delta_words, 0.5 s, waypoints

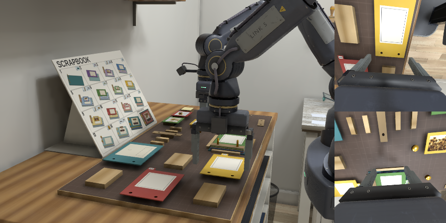R 126 291 1182, 0 100 0, 33 0 95, 80. L 128 314 868, 0 100 0, 94 0 -33, 108. Base. Camera 374, 0 22 97, 100 -1 0

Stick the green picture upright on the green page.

R left 88 down 2 away 178 tipaway 0 open 12 L right 0 tipaway 0 B500500500
